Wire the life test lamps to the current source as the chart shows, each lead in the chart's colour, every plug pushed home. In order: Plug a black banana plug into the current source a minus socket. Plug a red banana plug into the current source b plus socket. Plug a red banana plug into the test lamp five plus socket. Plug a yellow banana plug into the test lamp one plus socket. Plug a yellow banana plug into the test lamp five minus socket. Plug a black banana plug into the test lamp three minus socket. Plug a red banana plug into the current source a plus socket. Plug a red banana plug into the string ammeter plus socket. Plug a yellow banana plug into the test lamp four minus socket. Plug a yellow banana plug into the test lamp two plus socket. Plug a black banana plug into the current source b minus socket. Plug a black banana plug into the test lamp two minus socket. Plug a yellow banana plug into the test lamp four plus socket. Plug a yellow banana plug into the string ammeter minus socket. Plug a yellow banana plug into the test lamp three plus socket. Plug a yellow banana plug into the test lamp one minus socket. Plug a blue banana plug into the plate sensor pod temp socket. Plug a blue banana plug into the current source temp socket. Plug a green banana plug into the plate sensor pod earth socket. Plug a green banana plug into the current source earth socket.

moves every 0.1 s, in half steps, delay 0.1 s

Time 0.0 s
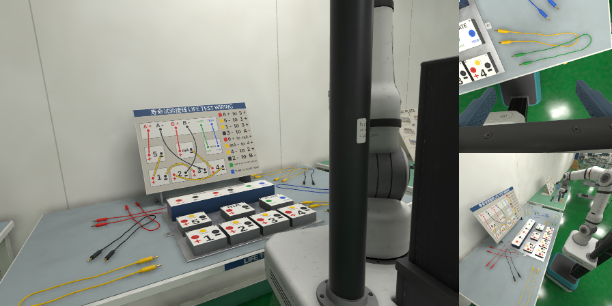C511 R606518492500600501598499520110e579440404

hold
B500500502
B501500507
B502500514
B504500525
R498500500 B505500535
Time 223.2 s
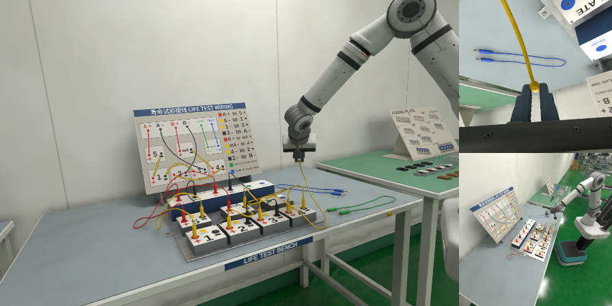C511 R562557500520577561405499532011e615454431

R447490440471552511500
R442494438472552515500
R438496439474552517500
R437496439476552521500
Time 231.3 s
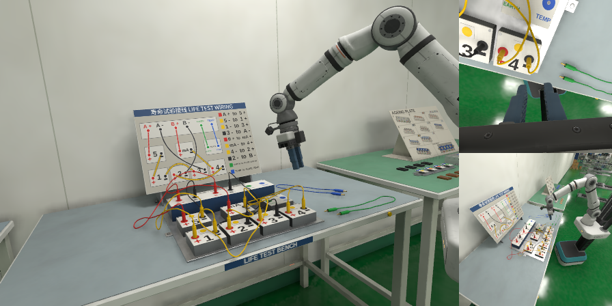C511 R561560482521596481567500574023e614459441

R600508585479492472500
R599510587479492472500
R599512587479492472500
R597518587478492470500
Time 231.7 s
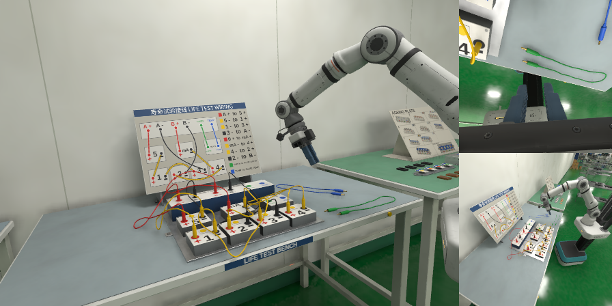C511 R583562502541585467562501578023e615469459

R597524585478492468500
R592538582478492468500
R587552576478492468500
R572570564481492472500
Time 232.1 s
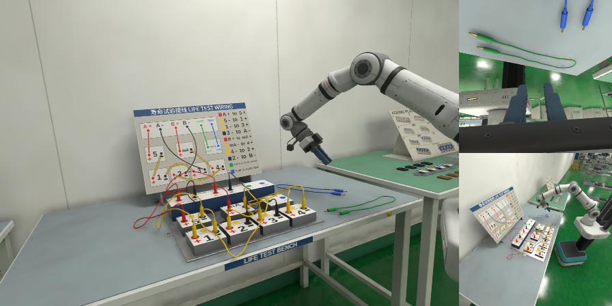C511 R602569518559569457558501581023e615486475

R552586546485492478500
R531590527492494485500
R516582512497496490500
R507556505
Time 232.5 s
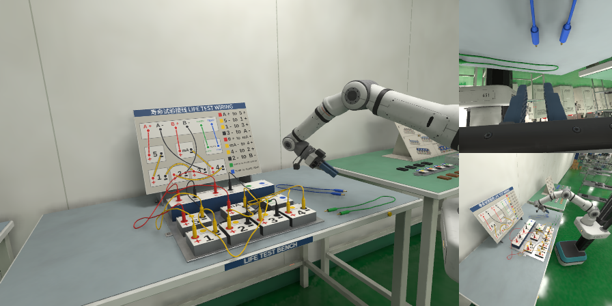C511 R609583525568558455555500583023e613500483

R502528500
R500506500
hold
hold
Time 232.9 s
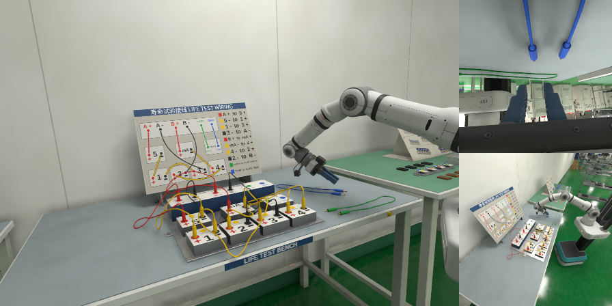C511 R609589525569557455555500584023e612506485

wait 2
R502518500
R502538500
R502552500
R500550500
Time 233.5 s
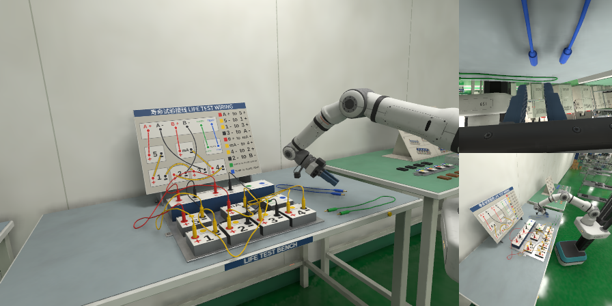C511 R610593525569557455555500584023e612508486

R502542498
R502530500
R500516500500502500500
hold
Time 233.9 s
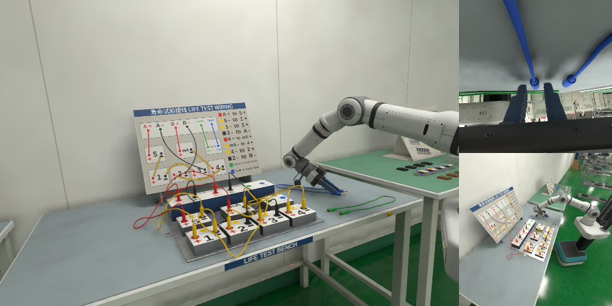C511 R610601525569557455555500584023e611514487

R500500500500500500500
hold
R500500500500500500477
hold
hold
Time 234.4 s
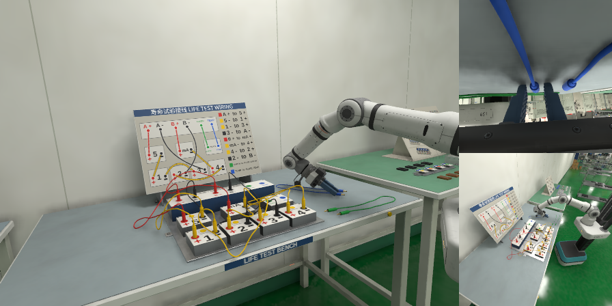C511 R610602525568557455555500583023e611515487

hold
hold
hold
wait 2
R500472500
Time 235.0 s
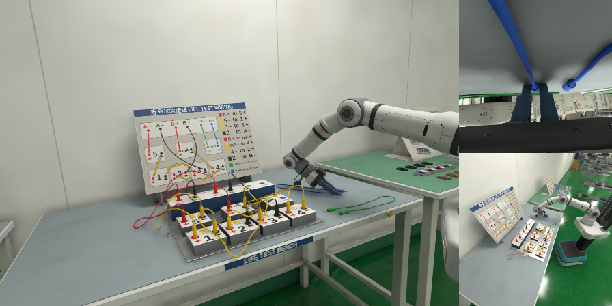C511 R610602525568557455555500583010e611515488

R500440500
R500410498
R498394498500498502500
R492382497505496509500
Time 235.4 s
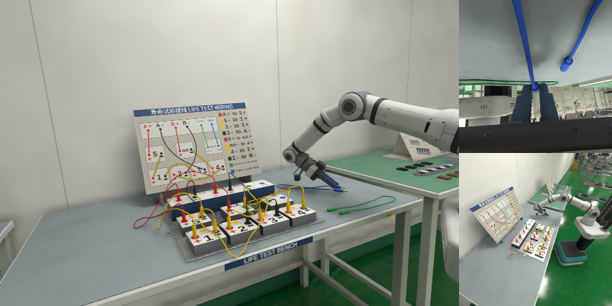C511 R610592525568557455555500583010e612508486

R481378494510492517500
R464390486518488530500
R448408482523484540500
R435432477525482545500
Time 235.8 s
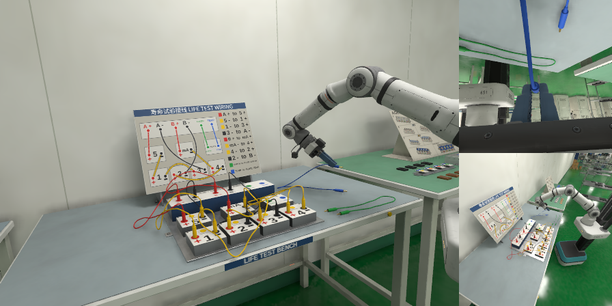C511 R606569524563568463551500586010e615487477

R429454474524480548500
R422474471522480550500
R418482469520480552500
R416488468518480554500
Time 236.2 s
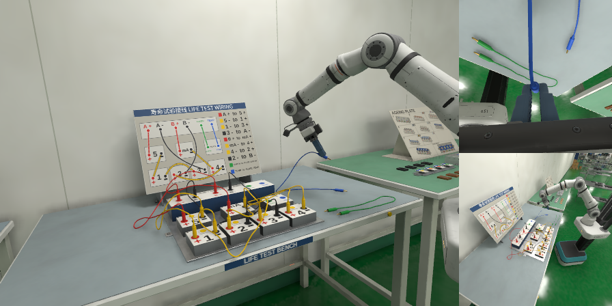C511 R589558518537592486536500593010e621464458

R416492468518480554500
R416498468516480554500
R413502466512480555500
R413506466510480555500
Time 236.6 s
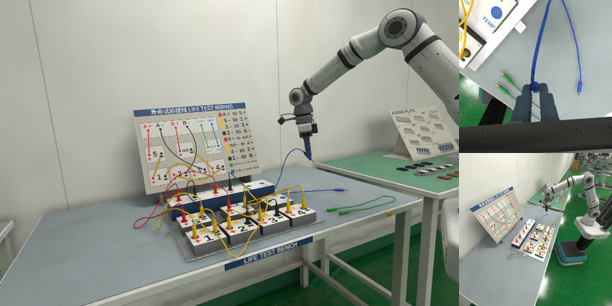C511 R574556512506600499524500597010e625457449

R418510467509480557500
R422516467507480558500
R428524468504480556500
R439542475502482548500
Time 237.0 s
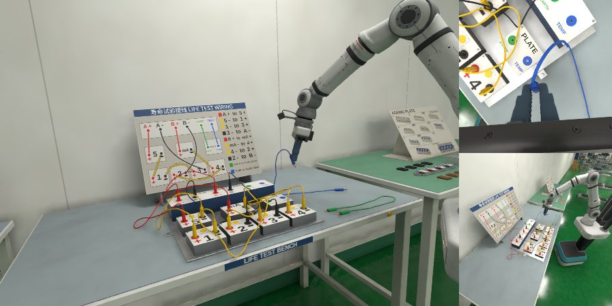C511 R556559504464593503508500600010e629453444

R456562483501486540500
R477580493501492526500
R492588499
R498578500
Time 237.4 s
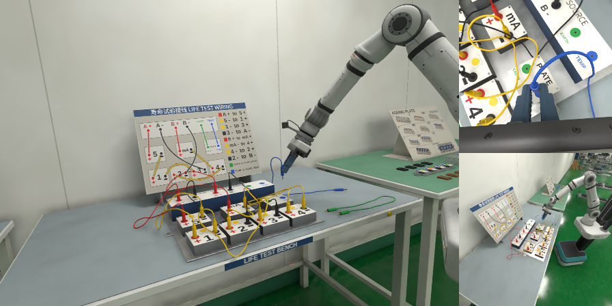C511 R548569501444583500500500600010e625457449

R500562500
R502534498
hold
R500500500
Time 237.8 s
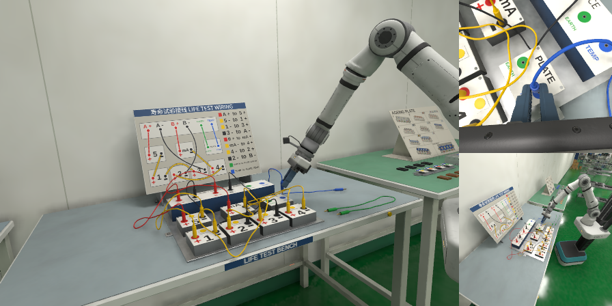C511 R548582501443582500500500600010e621463455

hold
hold
hold
hold
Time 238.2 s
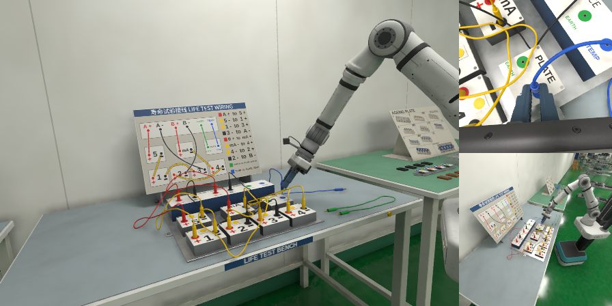C511 R548582501443582500500500600010e621463455

R500510504
R503518508
R503522508
R500516502
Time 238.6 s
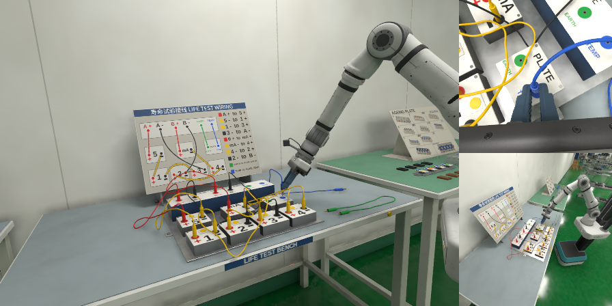C511 R548585502443582500500500600010e620464457

R500514498
R500512498
R500508500
hold
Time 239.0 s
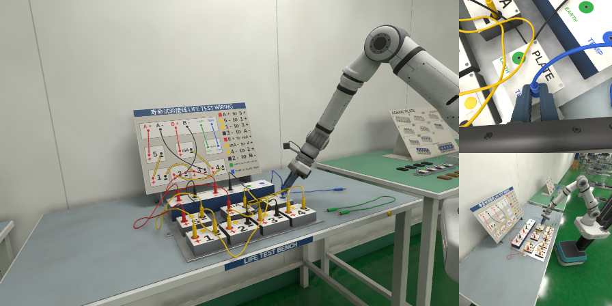C511 R548587502443582500500500600010e619465458

hold
hold
hold
R500512500
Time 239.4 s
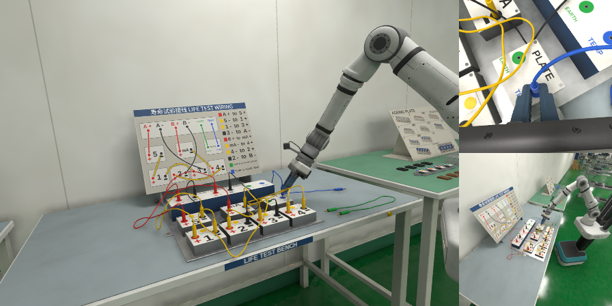C511 R548587502443582500500500600010e619466458

R498520500
R498526500500500500500
R498524500
R498524500
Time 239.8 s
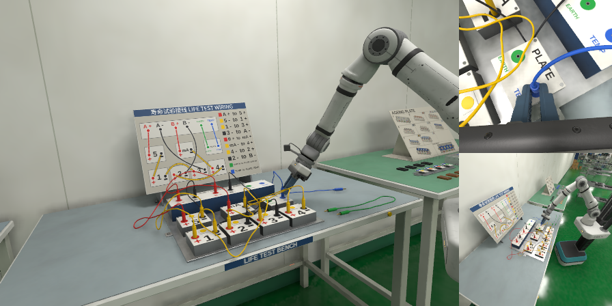C511 R548589502442581500500500600010e618467459

hold
R498506500
R500500500
R500498500
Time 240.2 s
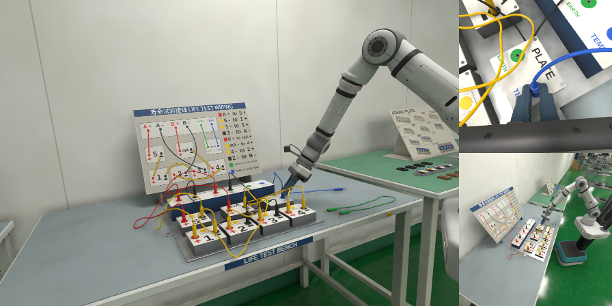C511 R548590502442581500500500600010e618467460

hold
hold
R500498500500500500513
hold
hold
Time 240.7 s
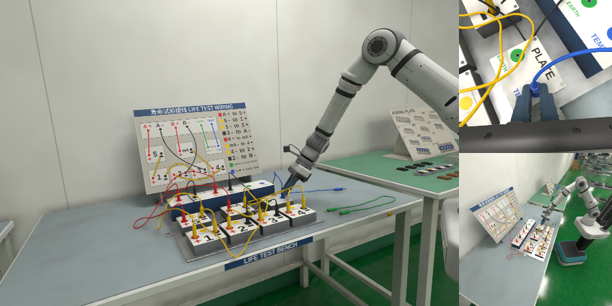C511 R548590502442582500500500600010e618467459

hold
hold
hold
R504496500
R512476501
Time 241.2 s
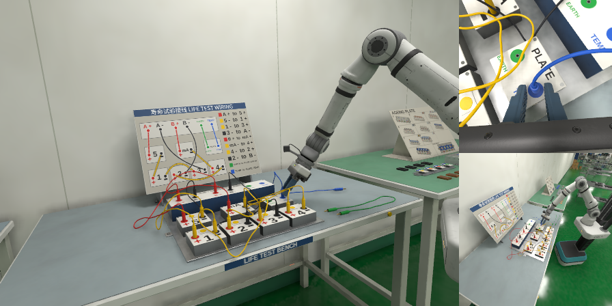C511 R548590502442582500500500600023e618467459

R524450499
R538424500500500500503
R546410501500498498500
R557408505501498488500
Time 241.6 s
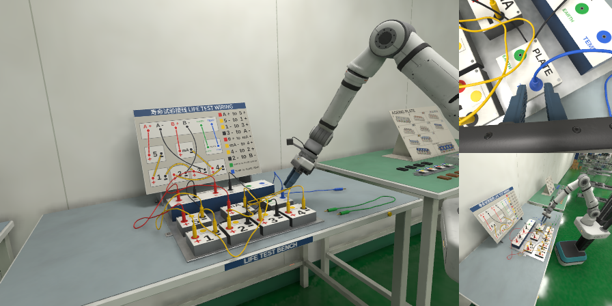C511 R552581502442582500500500600023e624461455

R564414513499496476500
R573434524499496460500
R579456535500496450500
R582476545501496443500
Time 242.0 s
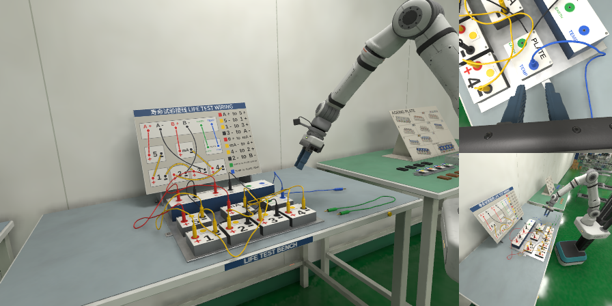C511 R565564504455589499497500600026e634452447

R582484551503494441500
R583492553503494439500
R583496555503494439500
R583500555503494439500
